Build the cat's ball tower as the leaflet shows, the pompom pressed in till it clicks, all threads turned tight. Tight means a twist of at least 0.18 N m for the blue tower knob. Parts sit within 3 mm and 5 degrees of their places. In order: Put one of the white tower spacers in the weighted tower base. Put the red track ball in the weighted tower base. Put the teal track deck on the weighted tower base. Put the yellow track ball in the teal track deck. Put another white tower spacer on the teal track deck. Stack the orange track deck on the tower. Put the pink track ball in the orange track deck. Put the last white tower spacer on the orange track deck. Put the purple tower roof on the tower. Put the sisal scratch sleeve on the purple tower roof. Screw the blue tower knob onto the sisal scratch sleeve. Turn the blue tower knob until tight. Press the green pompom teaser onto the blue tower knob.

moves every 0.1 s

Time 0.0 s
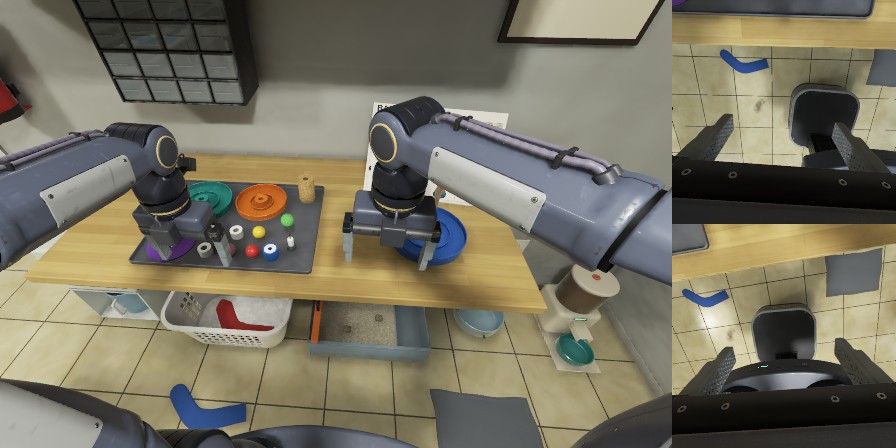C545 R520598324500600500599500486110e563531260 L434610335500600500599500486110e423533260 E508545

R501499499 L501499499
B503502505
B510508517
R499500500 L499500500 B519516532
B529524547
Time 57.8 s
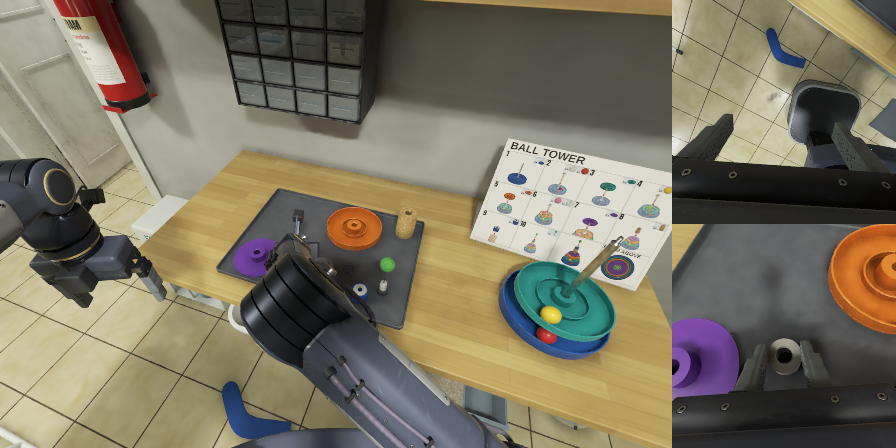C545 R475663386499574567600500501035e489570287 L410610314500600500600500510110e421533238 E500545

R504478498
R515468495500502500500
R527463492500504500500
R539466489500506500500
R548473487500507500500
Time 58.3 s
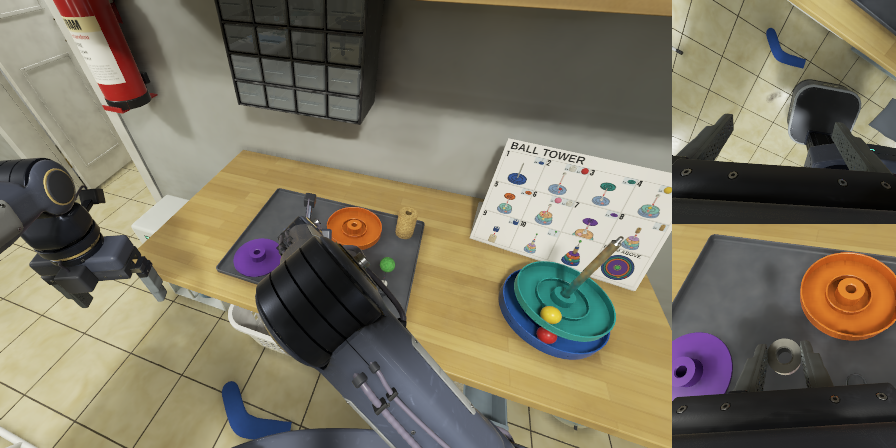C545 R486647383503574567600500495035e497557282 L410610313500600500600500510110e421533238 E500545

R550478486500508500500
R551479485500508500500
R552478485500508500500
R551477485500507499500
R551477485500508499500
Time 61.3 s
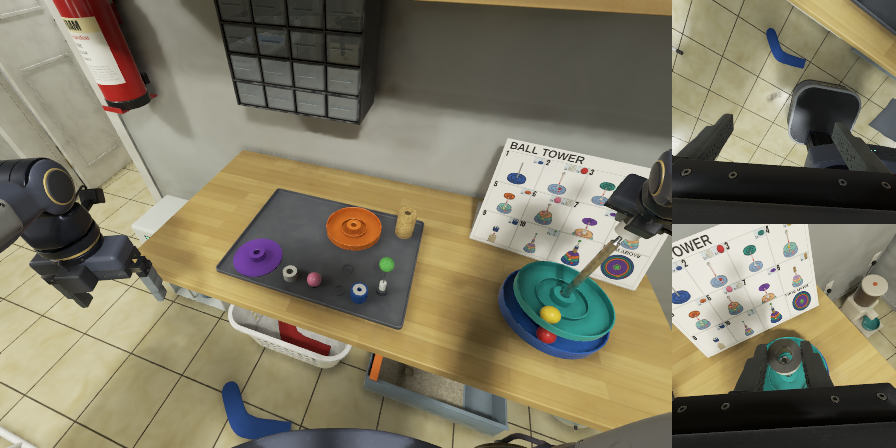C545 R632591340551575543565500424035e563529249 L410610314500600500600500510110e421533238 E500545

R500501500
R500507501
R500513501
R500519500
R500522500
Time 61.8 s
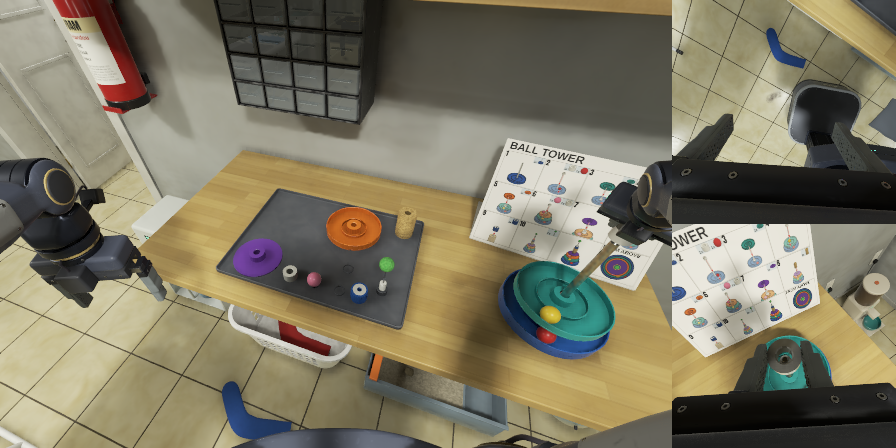C545 R632597341550575543565500424035e565530250 L410610314500600500600500510110e420533238 E500545

R500527500e513503504
R500531499e513503506
R500533499e500501516
R500536500
R500538500
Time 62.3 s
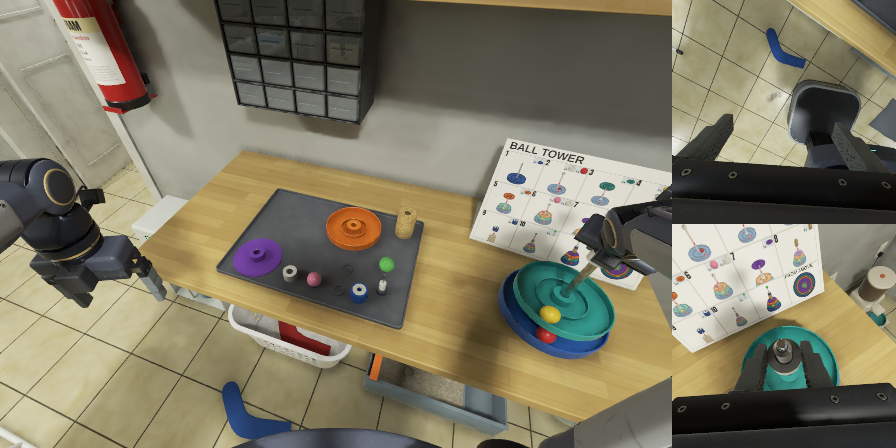C545 R632615341551574544565500424035e567531258 L410610314500600500600500510110e421533238 E500545

R500542500
R500548500501500500500
R500545500
R500538499
R500526499
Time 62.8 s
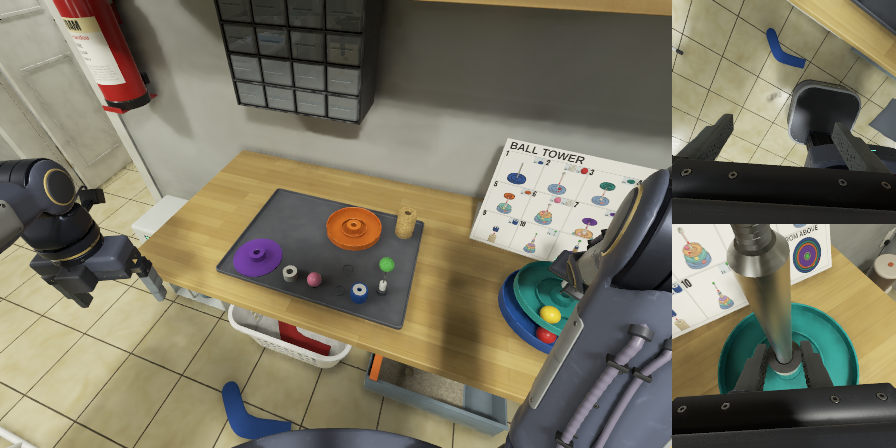C545 R632638341551574543565500424035e562537281 L410610314500600500600500510110e421533238 E500545

R500516499500500500517
R500508499
hold
hold
hold
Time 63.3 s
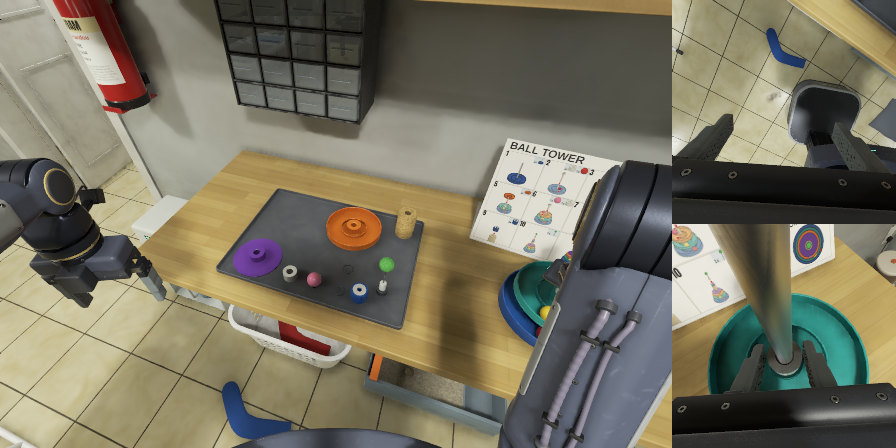C545 R632643341551574543565500424048e562539286 L410610314500600500600500510110e421533238 E500545

hold
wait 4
R499500499
hold
hold
hold
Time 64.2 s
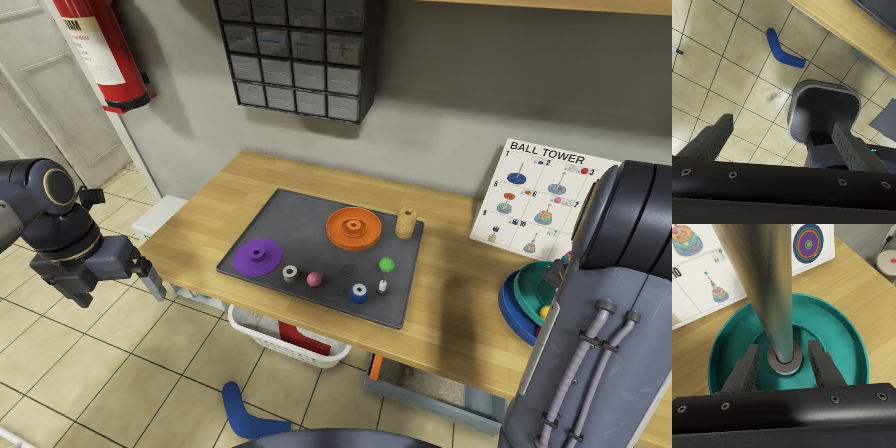C545 R632643341551574543565500424052e562539286 L410610314500600500600500510110e421533238 E500545

R495493495
R489485492
R477479493500499500500
R465478498500497500507
R458486510501495500500
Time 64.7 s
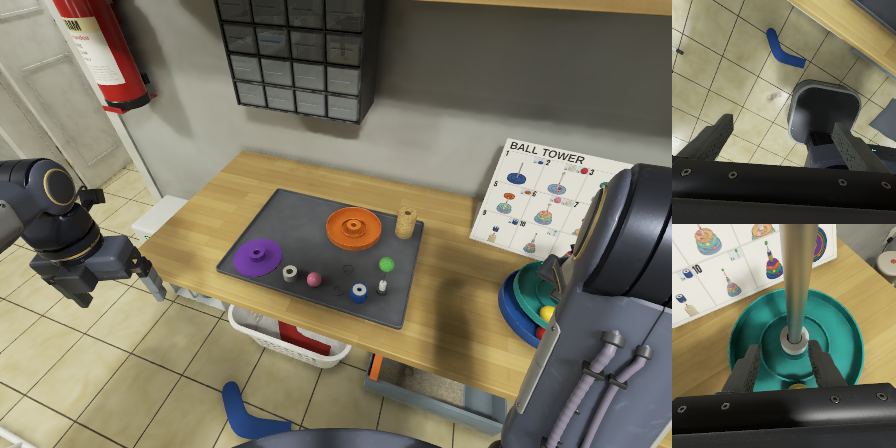C545 R622635339550574544567500425052e554534277 L410610314500600500600500510110e421533238 E500545

R456496521500494500500
R455502527500494500500
R455502527500493500500
R455502527500493500500
R455502527500493500500
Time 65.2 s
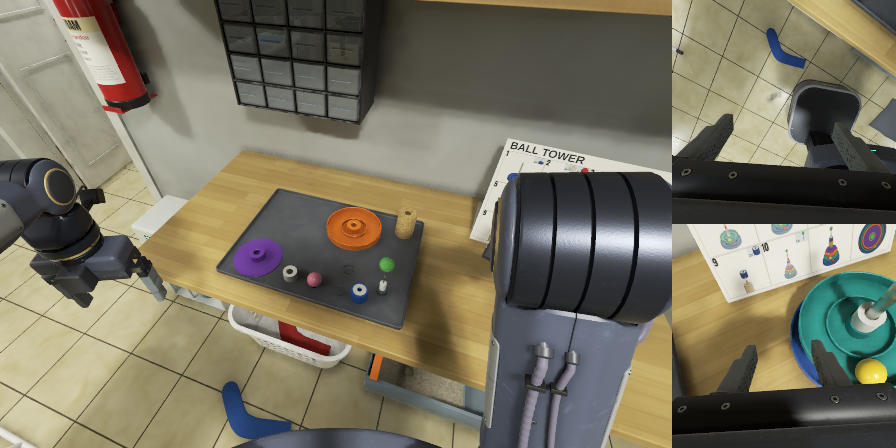C545 R597635353544574550575500434059e538536280 L410610314500600500600500510110e421533238 E500545

R454502527500493500500
R455501526500493501500
R454501527500493501500
R456502526501493500500
R454502528501493500500
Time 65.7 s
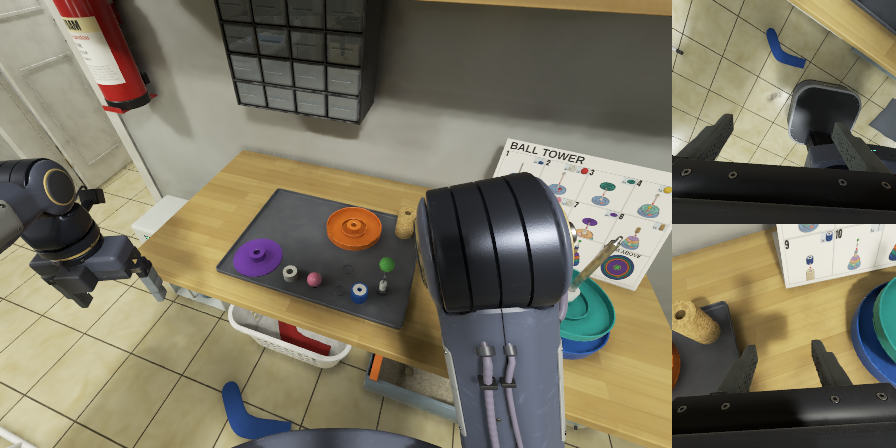C545 R572637368537574556583500444059e525540283 L410610314500600500600500510110e421533238 E500545

R455502527500493500500
R456502526500493500500e491508508
R456501526500493501500e492509509
R456501527500493501500e490510510
R454502527500493500500e489512512
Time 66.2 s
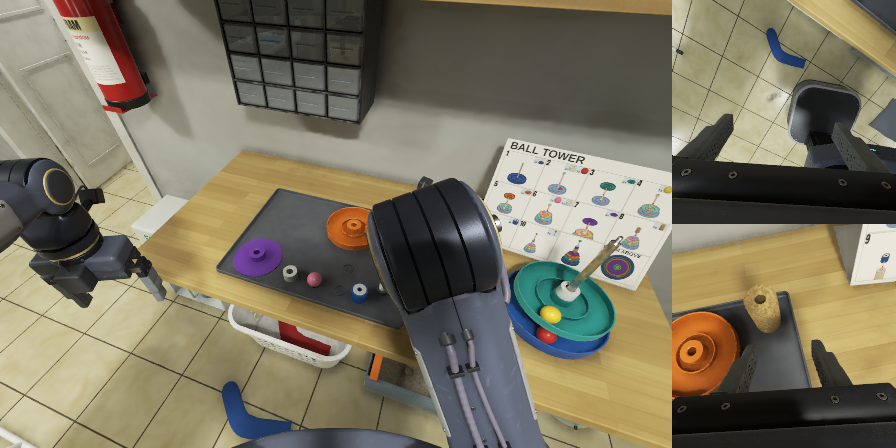C545 R546638384530575560590500456059e518546288 L410610314500600500600500510110e421533238 E500545

R456502526501493500500
R454501527501492500500
R455501526500493500500
R455503526500493501500
R462510526500494501500
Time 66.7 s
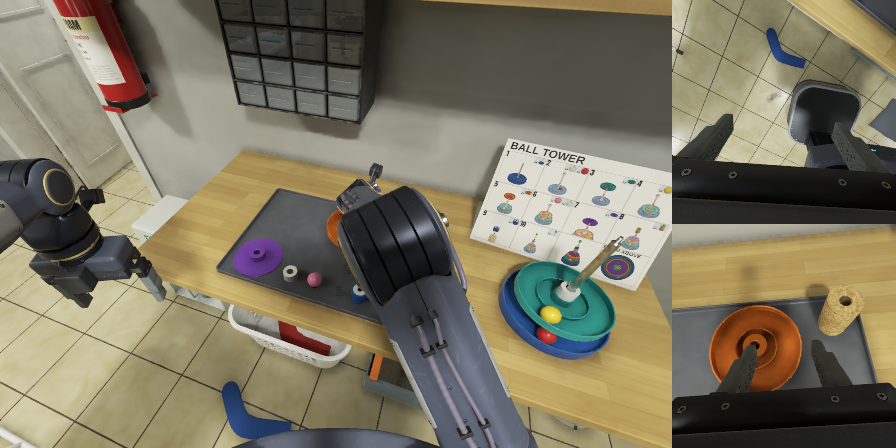C545 R522640399522574563595500467059e513554295 L410610313500600500600500510110e421533238 E500545

R468517525500494500500
R482520517
R495518509
R500510503
hold
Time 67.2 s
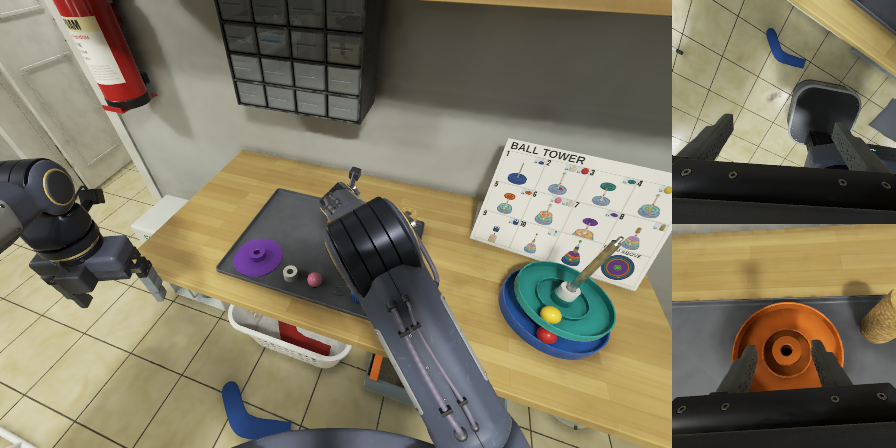C545 R512648407519575564596499472059e510564303 L410610313500600500600500510110e421533238 E500545

hold
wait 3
R502499500
hold
hold
hold
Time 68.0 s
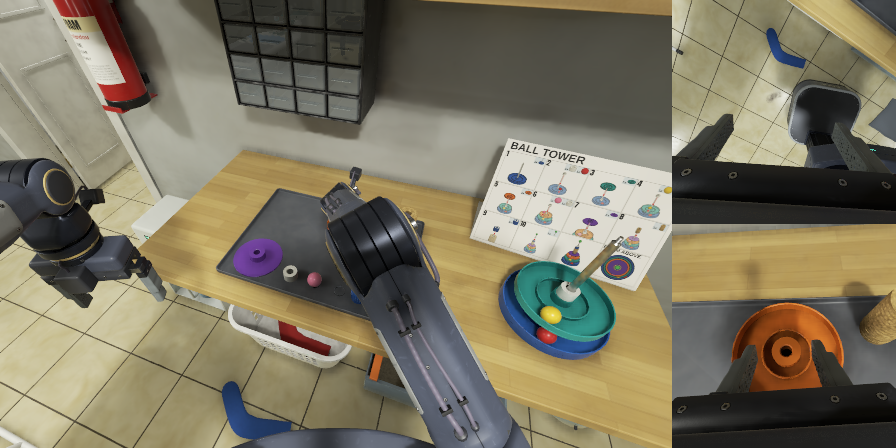C545 R513648407519575564596500472059e510564303 L410610313500600500600500510110e421533238 E500545

R502507502
R503515505
R504522508
R505526509
R504523507
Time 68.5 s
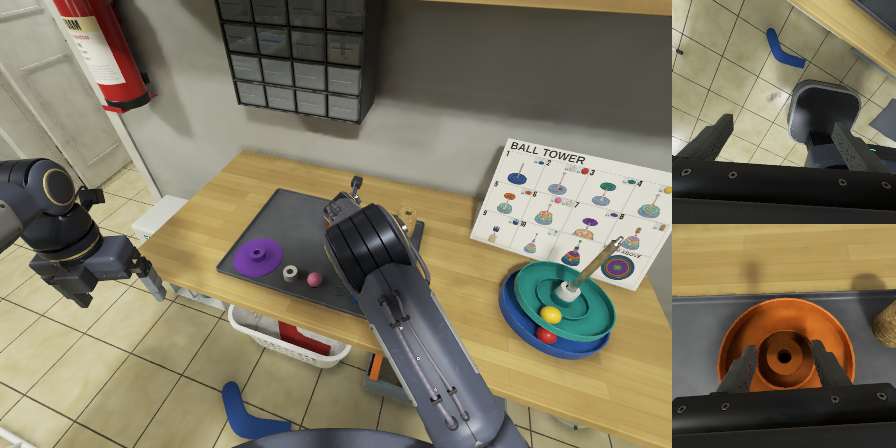C545 R514659411519575564596499472059e509571308 L410610313500600500600500510110e421533238 E500545

R502516503501500501460
R501508500501500501460
R501502499500499500460
hold
R501499499500500500500
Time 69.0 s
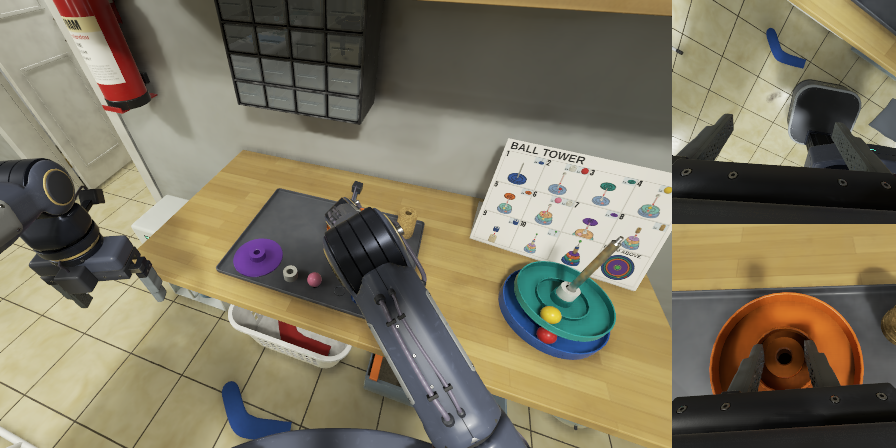C545 R514663412518574564596500473043e509574310 L410610313500600500600500510110e421533238 E500545

R501499499500500500460
R501499499500500500490
R501499499500500500490
R501499499500500500490
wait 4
R501490499
R501478499
R501462499
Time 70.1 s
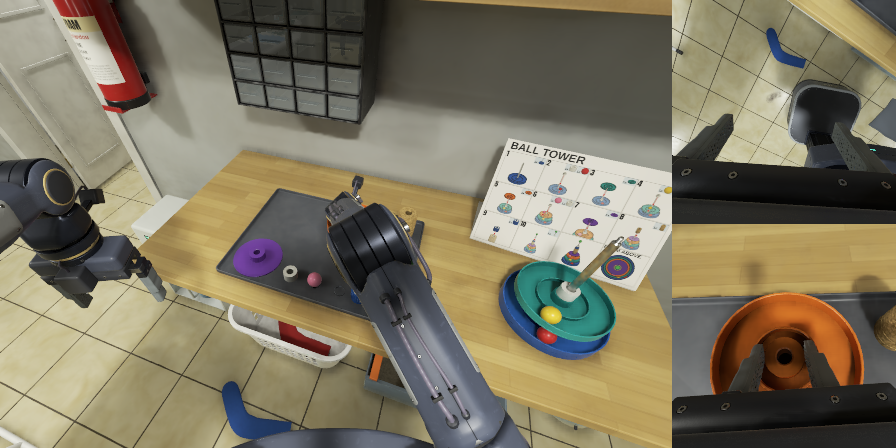C545 R514656412518575564596500473043e510571309 L410610313500600500600500510110e421533237 E500545

R502451498
R505446496
R509447495500499500500
R515448492499498501500
R520451489
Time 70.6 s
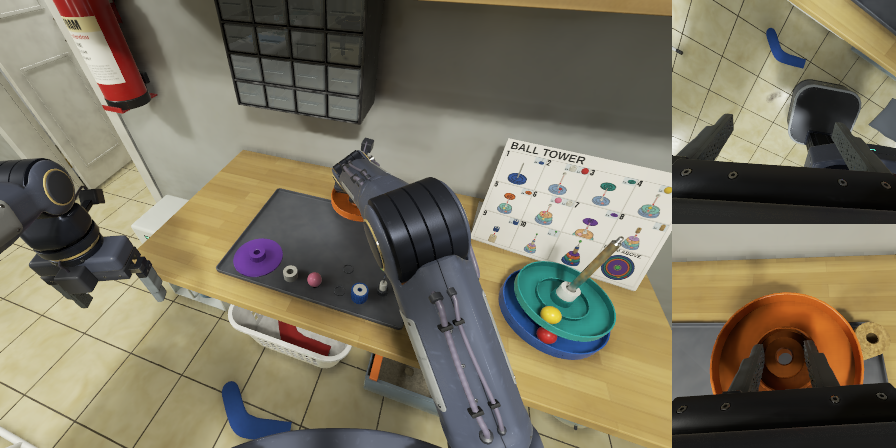C545 R519628409516575564597500475043e520555301 L410610313500600500600500510110e421533238 E500545

R527455485499499500500
R531461482498499500500
R537466479498499501500
R540471477498500501500
R544475474498501500500
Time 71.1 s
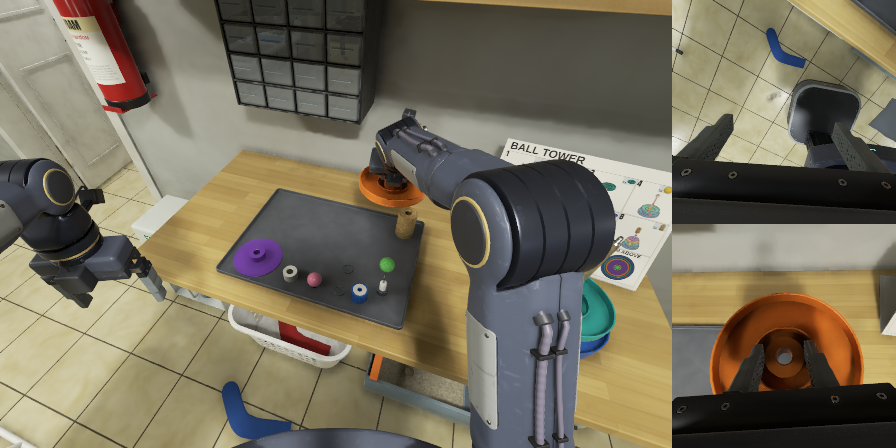C545 R538609398515577562597501476043e537541289 L410610313500600500600500510110e421533238 E500545

R544480474498503500500
R544482473499504500500
R544481472500505500500
R544481472500508500500
R544481472500510500500
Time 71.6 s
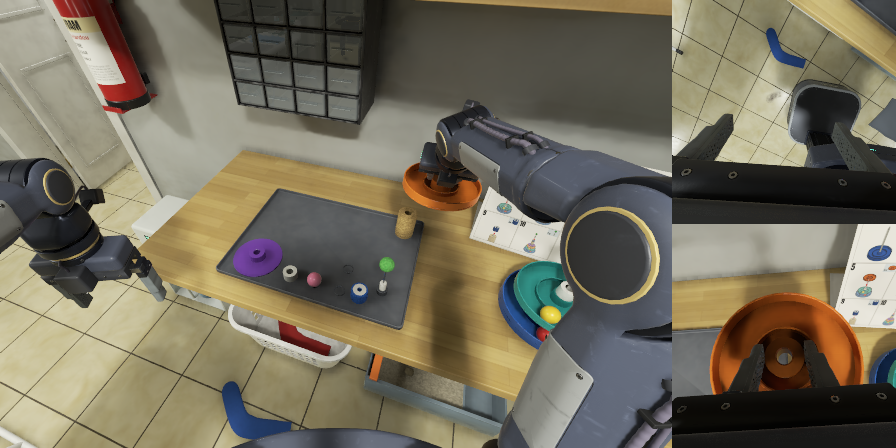C545 R562599383521578559594500466043e551533275 L410610313500600500600500510110e421533238 E500545

R545481471500511500500
R545481471501513499500
R546483471501514499500
R547485470501515499500
R548489470502515499500
